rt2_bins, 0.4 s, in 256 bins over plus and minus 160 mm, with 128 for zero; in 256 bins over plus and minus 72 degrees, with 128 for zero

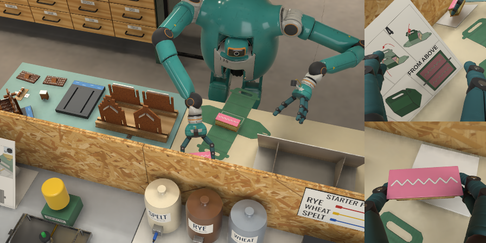R 705 -48 938, 64 22 -74, 32 -95 -1, 102, tips 0 -61 146, 12 58 147, -12 58 147. L 495 284 1049, 82 -38 -42, -56 -64 -52, 126, tips 0 75 145, 12 -74 147, -12 -74 147. Base. Camera 1787 209 2454, -63 -18 -76, -25 97 -3

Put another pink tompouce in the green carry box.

0 67 144 137 128 128 115 80 128 128 128 128 128 128 128 128 128 128 128 128 128 128 128 0 128 128 128 128 128 128 128 128 128 128 128 128
